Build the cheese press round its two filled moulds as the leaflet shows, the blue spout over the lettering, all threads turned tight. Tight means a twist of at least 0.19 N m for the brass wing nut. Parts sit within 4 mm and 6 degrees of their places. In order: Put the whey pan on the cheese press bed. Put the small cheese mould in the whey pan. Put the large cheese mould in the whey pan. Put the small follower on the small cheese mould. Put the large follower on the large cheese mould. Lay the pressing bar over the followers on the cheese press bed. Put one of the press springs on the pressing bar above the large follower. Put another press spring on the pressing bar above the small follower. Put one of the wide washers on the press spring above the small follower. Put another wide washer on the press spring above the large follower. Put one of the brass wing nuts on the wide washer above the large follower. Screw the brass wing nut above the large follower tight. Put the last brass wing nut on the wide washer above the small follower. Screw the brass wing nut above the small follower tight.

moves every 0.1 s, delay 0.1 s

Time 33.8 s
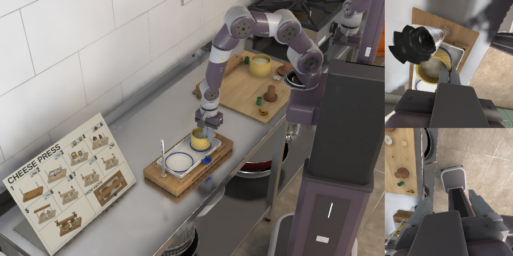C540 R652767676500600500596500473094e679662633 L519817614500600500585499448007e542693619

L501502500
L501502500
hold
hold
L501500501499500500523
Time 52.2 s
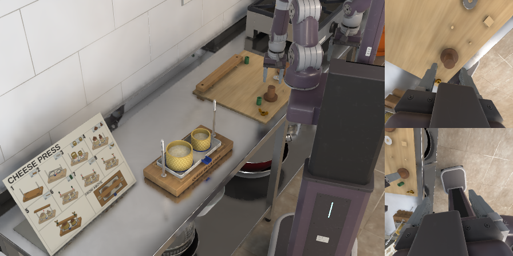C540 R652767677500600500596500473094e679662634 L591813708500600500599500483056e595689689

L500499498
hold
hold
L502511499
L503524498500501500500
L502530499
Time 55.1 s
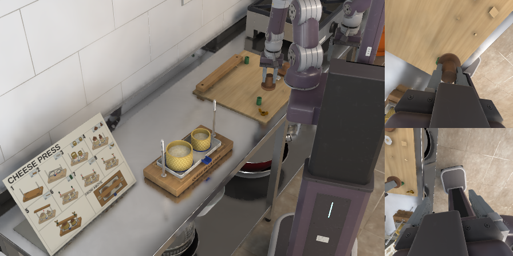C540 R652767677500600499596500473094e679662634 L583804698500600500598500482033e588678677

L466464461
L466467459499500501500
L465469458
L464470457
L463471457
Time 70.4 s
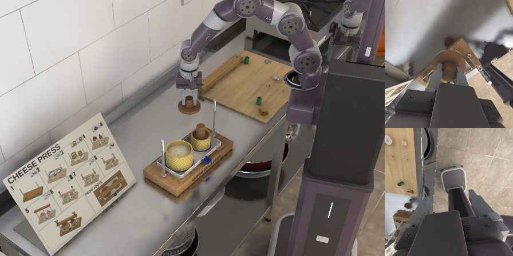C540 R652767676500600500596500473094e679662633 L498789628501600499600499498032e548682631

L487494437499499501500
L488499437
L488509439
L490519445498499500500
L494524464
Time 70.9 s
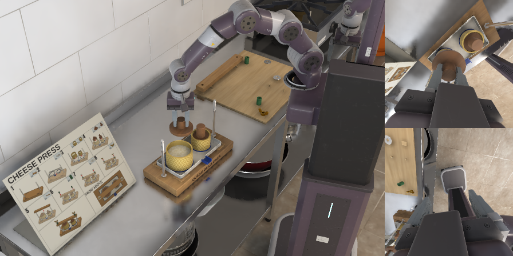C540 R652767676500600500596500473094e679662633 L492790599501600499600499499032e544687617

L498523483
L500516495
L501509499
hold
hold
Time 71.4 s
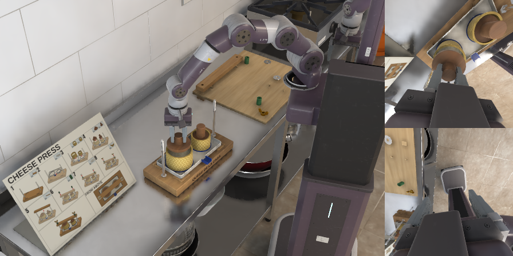C540 R652767676500600500596500473094e679662633 L491800592501600498600499499032e540696611

hold
hold
hold
L502499502
hold
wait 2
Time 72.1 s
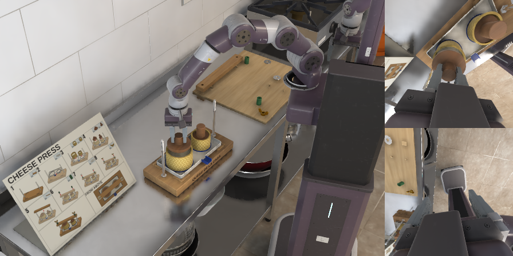C540 R652767676500600500596500473094e679662633 L491800592501600498600499499032e540696611

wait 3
L502504501
L502509501
L502509500
L501506500500500501500
L501510500
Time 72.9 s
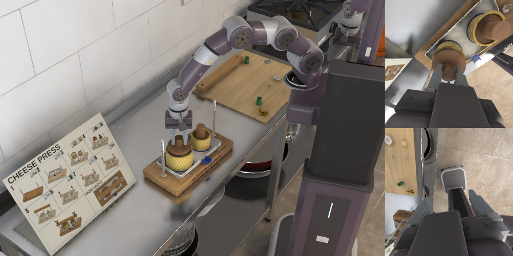C540 R652767676500600500596500473094e679662633 L491803592501600498600499499032e539698611

L501515501
L501513501
L501507500
L502503500
hold
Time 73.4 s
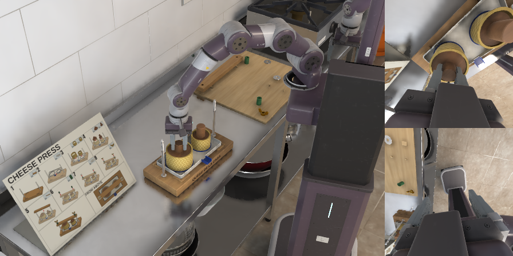C540 R652767676500600500596500473094e679662633 L491809592500600498600500499032e538702610

hold
hold
L501500501500500500523
hold
hold
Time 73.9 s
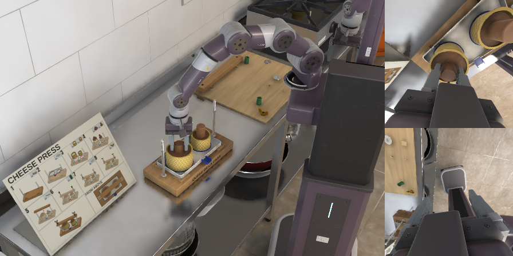C540 R652767676500600500596500473094e679662633 L491810592500600499600500500054e537702610

hold
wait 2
L502485500
L502470503
L505465519500497500500
L510468537500493499508
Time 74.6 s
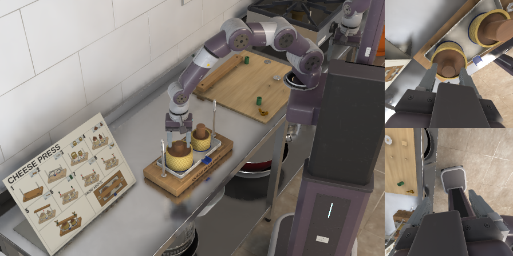C540 R652767676500600500596500473094e679662633 L491802594499600498600501500055e541695613

L513481550500490499500
L513494557500489500500
L514504560501489500500
L515508560501488500500
L515509560501488499500
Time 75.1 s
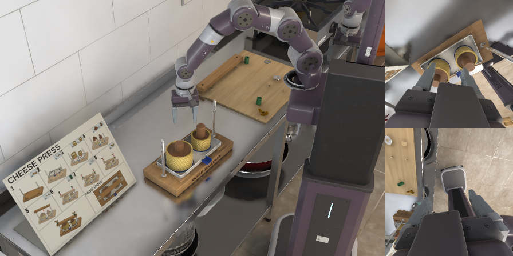C540 R652767676500600500596500473094e679662633 L497796618500600498599501517063e544687626

L514509560501489500500
L514510559501489500500
L514510560501488500500
L514510560501488500500
L515509559501489500500
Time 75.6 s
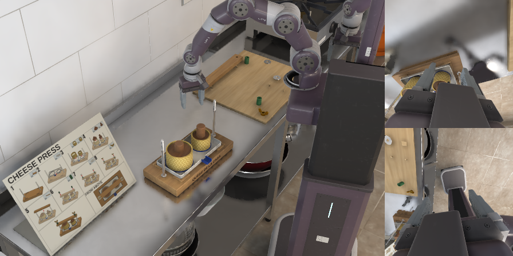C540 R652767676500600500596500473094e679662633 L504801650500600498593501538063e545688644

L514509559502489500500
L514510560502489500500
L514510560501489500500
L515509559501488500500
L514509559502488500500
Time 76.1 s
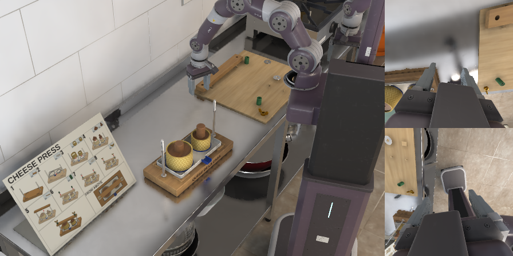C540 R652767677500600500596500473094e679662633 L511807685500600498582501558063e549695668

L514510560502489500500
L514510560501489501500
L514509559501489501500
L514509558501489500500
L513509555502489500500
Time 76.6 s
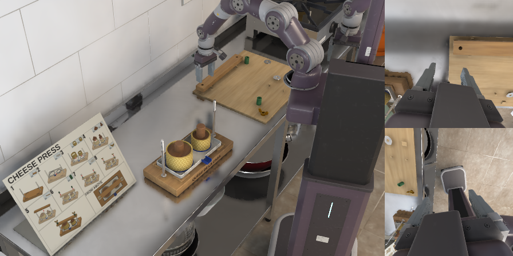C540 R652767677500600500596500473094e679662633 L518813717500600498568501574063e554707686

L511507546502491500500
L509505534501494500500
L505502518501496500500
L502500505
hold
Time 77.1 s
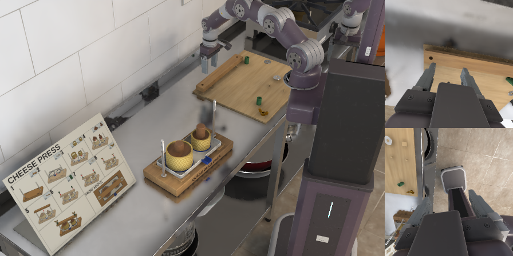C540 R652767677500600500596500473094e679662633 L522816736500600499558501582063e557716693

hold
hold
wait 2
L500499498
hold
hold
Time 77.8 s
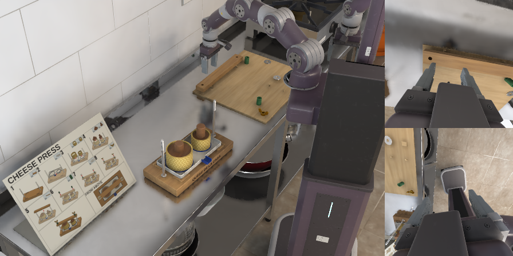C540 R652767677500600499596500473094e679662633 L522816735500600499558500582063e557716693

hold
B504498500
B516494500
B530489499
B539485499
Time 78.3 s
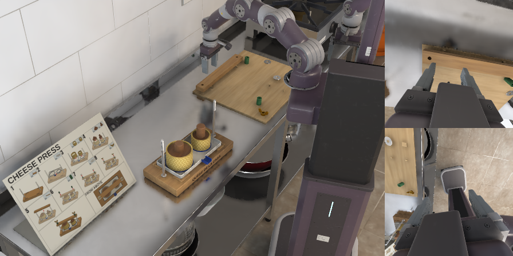C540 R654766679500600500596500473094e683662639 L524816738501600500558500582063e561716698

B541484499
B534487499
B519493500
L496498493501500500500
hold
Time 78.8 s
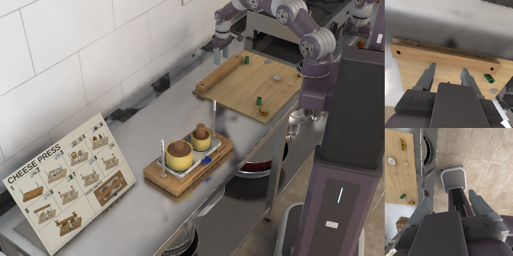C540 R667767696499600499596500473094e692662650 L536817755499600499558501581063e570716710

hold
hold
hold
hold
hold
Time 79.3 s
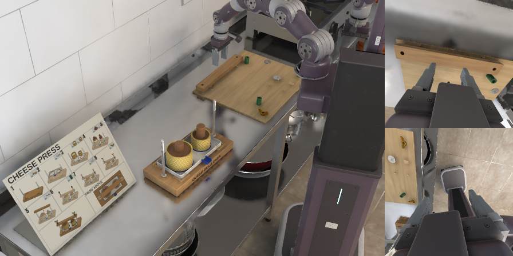C540 R665767694500600500596500473094e692662651 L535816753500600500558501582063e570716710

hold
hold
hold
hold
hold
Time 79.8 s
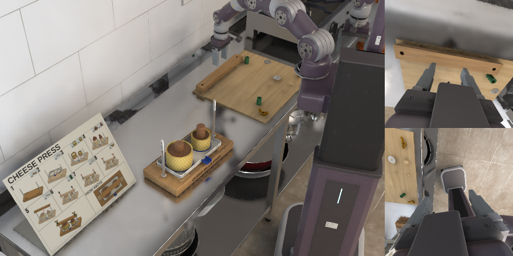C540 R665767694500600500596500473094e692662651 L535816753500600500558500582063e570716710

hold
hold
L501501499500510500500
L501503499500521500500
L501505499500531500500
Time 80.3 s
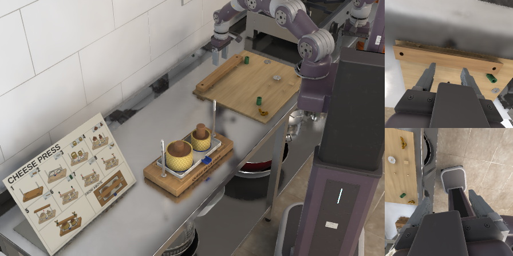C540 R665767694500600500596500473094e692662651 L535817753500600499566501575063e570717711

L502507500500537500500
L502508500500541500500
L502508500500542500500
L501507499501542500500
L502508499501542500500
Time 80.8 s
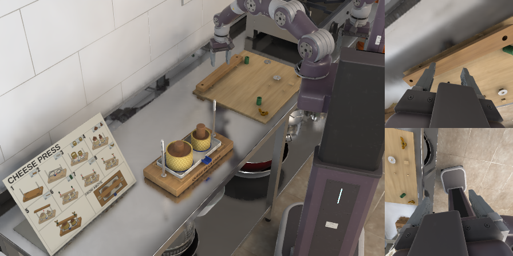C540 R665767694500600500596500473094e692662651 L535821753500600499599500513063e570721711

L502509499500542500500
L502511500500540501500
L501515500500532501500
L501517499500522500500
L501515499500511500500
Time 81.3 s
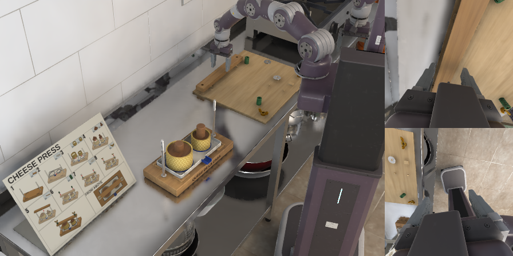C540 R665767694500600500596500473094e692662651 L536829754500600499585500447063e570727712

L501510499501503500460
L501504499501500500460
L501501498500499500460
L501500498500499500490
L501500498500500500490
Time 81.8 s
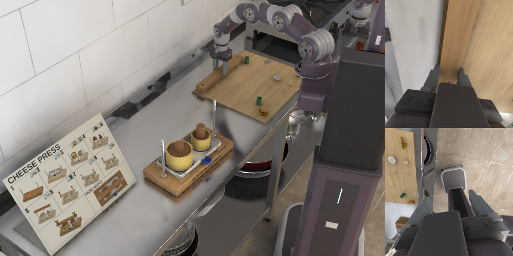C540 R665767694500600500596500473094e692662651 L536832754500600500581500442043e569730712

L501500499500500500490
hold
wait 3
L500487497500499500500
L501473493500497500500
L501462479500491500500
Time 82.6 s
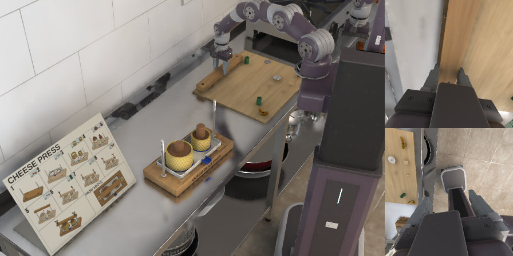C540 R665767694500600499596500473094e692662651 L536830753500600500582500443043e569728712

L502459463500484500500
L502462452500479500500
L502468447499477500500
L502472446499476500500
L502473445499476500500
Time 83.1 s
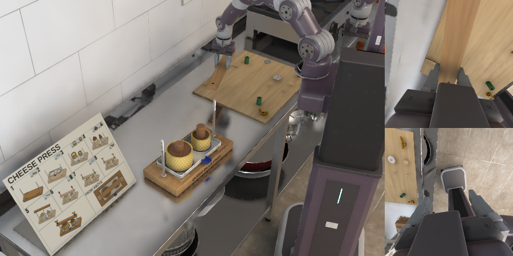C540 R665767694500600499596500473094e692662651 L537812732499600500596501473043e569703701

L503473444499476499500
L503473444499475499500
L502473445500475500500
L502473445499476500500
L503473445499476500500
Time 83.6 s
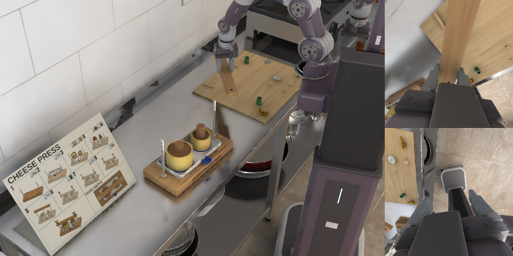C540 R665767694500600499596500473094e692662651 L538797700499600501597500523043e572682679

L503474445499476500500
L502474445499476499500
L502474445499476499500
L502474446499476500500
L503474449499477500500
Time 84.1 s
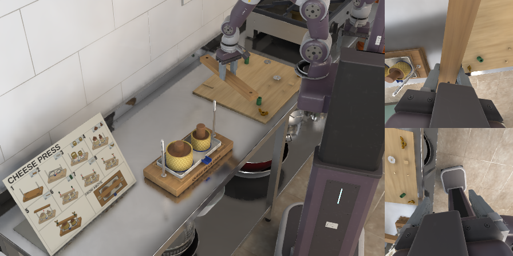C540 R665767694500600499596500473094e692662651 L539784671500600500578500562043e580670661

L503478457499481500500
L502484469499486500500
L501491483499492500500
hold
hold
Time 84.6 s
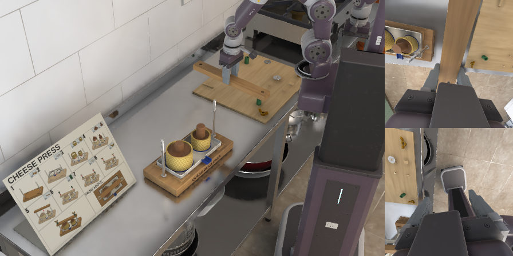C540 R665767694500600500596500473094e692662651 L540777657500600500563500578043e584666654

hold
hold
L501498499
B497501500
B489504500
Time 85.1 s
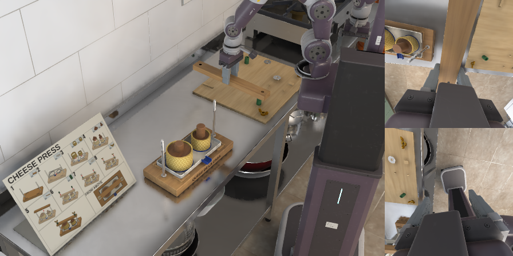C540 R665767694500600500596500473094e692662650 L540777657500600500563500578043e584666653

B478508499
B466512499
B456516499
B448519499
B443521498
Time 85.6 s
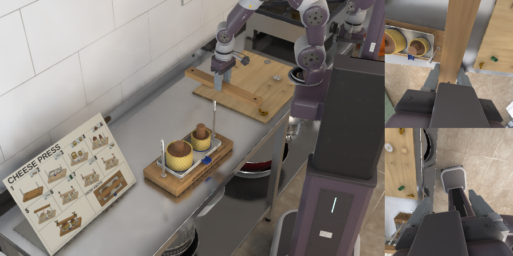C540 R655767679500600500596500473094e684662638 L530777643500600500563500578043e576666642

B440522498
B441522498
B443521498
B448519499
B455517499
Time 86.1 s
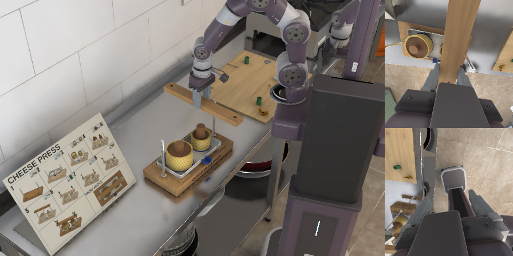C540 R634767650500600500596500472094e660662607 L508777614500600500564500577043e553666611

B464514499
B474509499
B486505500
hold
hold
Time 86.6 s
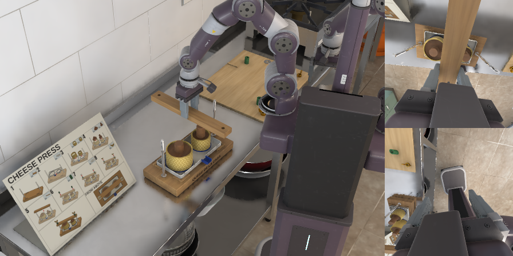C540 R626766639500600500596500472094e653662597 L500777604500600500564500577043e546666601

hold
hold
hold
hold
hold
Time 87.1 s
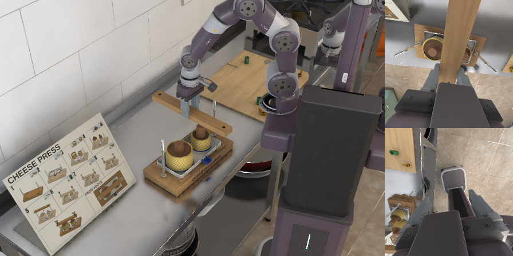C540 R626767640500600500596500472094e653662597 L501777605500600500564500577043e545666601

hold
hold
hold
hold
hold
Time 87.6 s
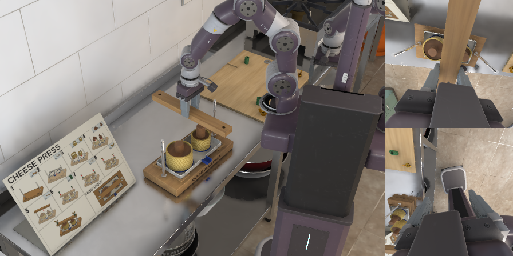C540 R627767640500600500596500472094e653662597 L501777605500600500564500577043e545666601

hold
hold
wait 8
L502499500500509500500
L501499500500519500500
L501498500500531500500
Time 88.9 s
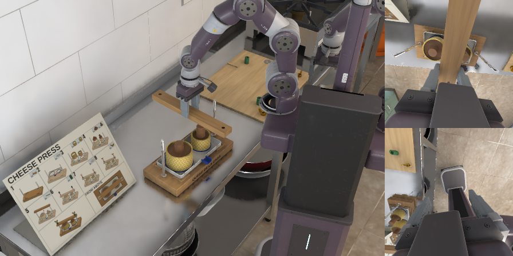C540 R627767640500600500596500472094e653662597 L501777605500600500571500571043e545666601

L501498499500542500500
L501499499500549500500
L500500499500552500500
L500501499500551500500
L501501499500547500500
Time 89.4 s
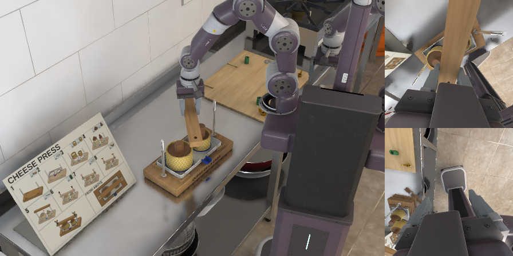C540 R627767640500600500596500472094e653662597 L501778605501600500600499493043e544667601

L501501499500538500500
L501502499500529500500
L501503499500519500500
L501503500500511500500
L501501500500505501500
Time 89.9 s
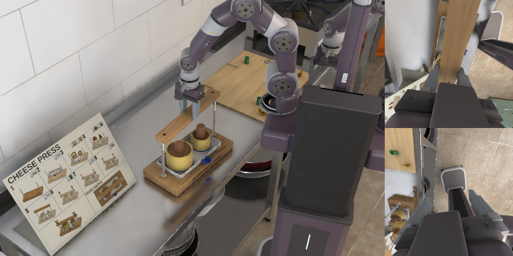C540 R627767640500600500596500472094e653662597 L500780605501600499581499441043e543667601

hold
L502498500500500500500
hold
hold
L500500499501501500500
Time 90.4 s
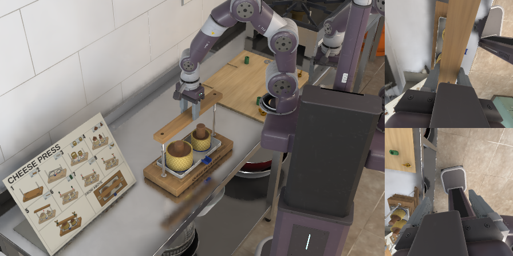C540 R627767640500600500596500472094e653662597 L501780605500600499578499437043e543668601

L500502499
L500504499
L501504500
L501503500
L502504500
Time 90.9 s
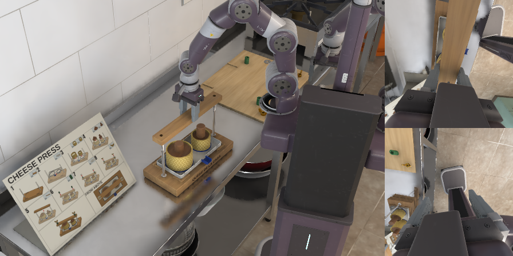C540 R627767640500600500596500472094e653662597 L500782604500600500577500437043e542669601

L502505500
hold
hold
L502502500
L502499500
L503497500
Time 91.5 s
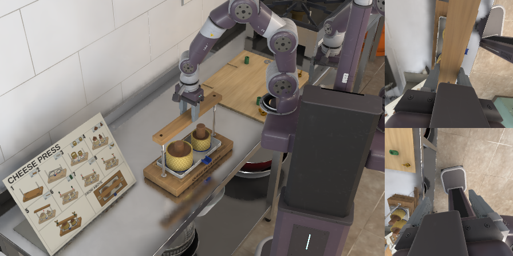C540 R627767640500600500596500472094e653662597 L500782604500600500578500437043e542669601

L504496500
L504497500
hold
L501500500
L501502500
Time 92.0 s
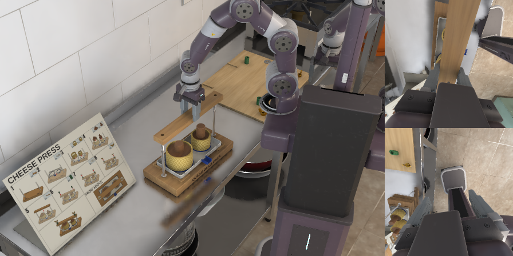C540 R627767640500600500596500472094e653662597 L501781605501600500577500437043e543668601

L501503500
L501503500500501500500
L501502500
hold
hold
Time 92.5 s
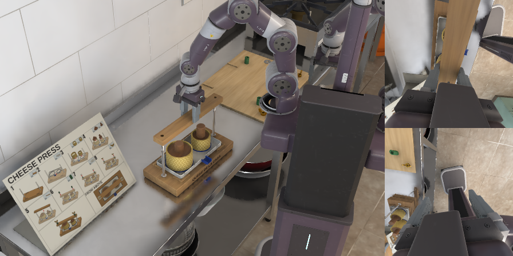C540 R626767640500600500596500472094e653662597 L501783605500600500577500436043e541669601

L502498499
L502500499
L502511499501500501500
L502521499501500502500
L503520499
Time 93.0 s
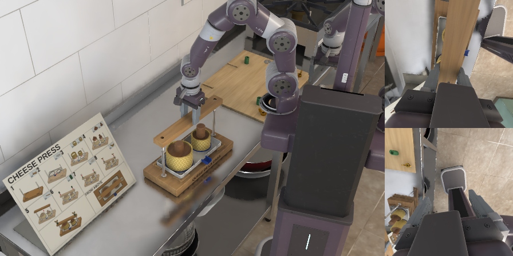C540 R627767640500600500596500472094e653662597 L501788605498600501577502437044e539671601

L503514499
L503510499
L503509499
L503507499
L503505499
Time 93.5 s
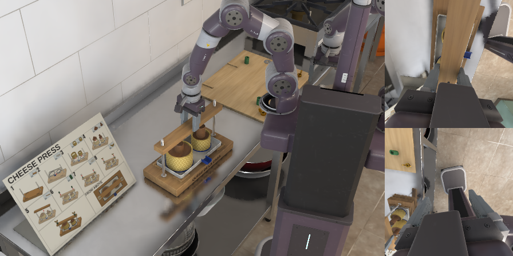C540 R627767640500600500596500472094e653662597 L501794605498600501577503437044e535675601

L503503499
hold
hold
hold
L502504499499500499500
L501508499498500499500
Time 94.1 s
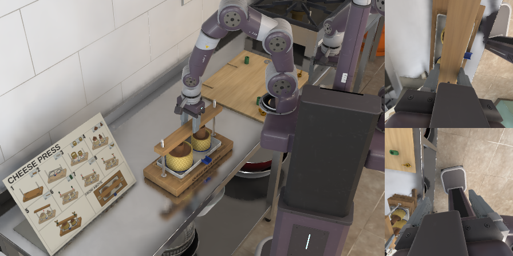C540 R626767640500600500596500472094e653662597 L501795605498600501577502437043e534675601

L501511499
L501510499499500499500
L502508500
L502505500
hold
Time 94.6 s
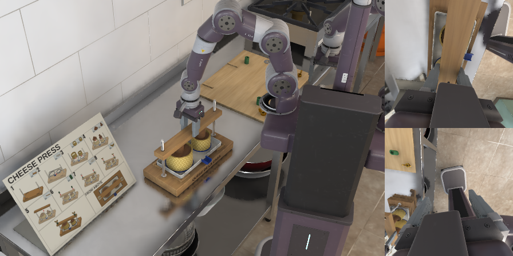C540 R626767640500600500596500472094e653662597 L501801605500600499577500437044e530680603

L501500499
hold
hold
L501499500500500500500
hold
hold
hold
L501498500
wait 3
L501499500500500500520
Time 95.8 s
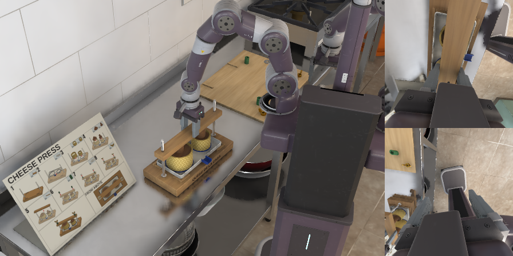C540 R626767640500600500596500472094e653662597 L501801605500600500577500437043e530680603

hold
hold
hold
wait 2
L501487501
L501475506
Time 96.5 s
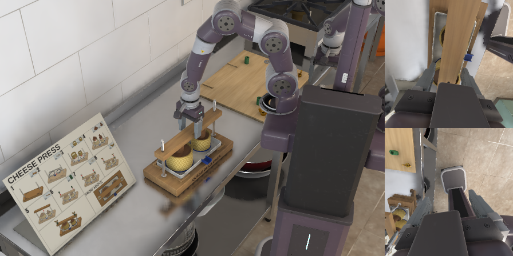C540 R626767640500600500596500472094e653662597 L501799605500600500577500437063e531678603

L502473524
L503478544500499500478
L501487556500498500500
L502496559500498500500
L507502559501498499500
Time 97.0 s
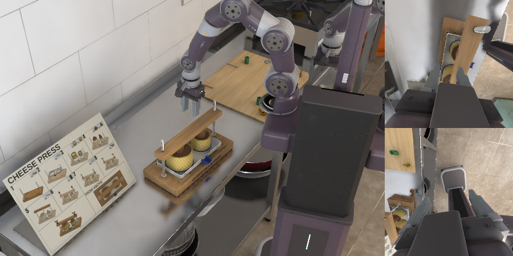C540 R627767640500600500596500472094e653662597 L501790627499600498579500439041e537674614

L515505558501497499500
L524508554501497500500
L532510549501498500500
L538513545502498500500
L542515541502498500500
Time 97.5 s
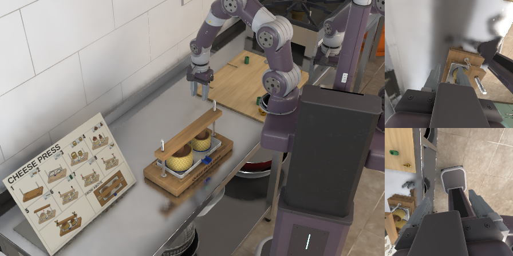C540 R627767640500600500596500472094e653662597 L514795655499600498582500442041e542678631

L546517537501498500500
L548518533501498499500
L549518531501498499500
L550518529501498499500
L551519527501498499500
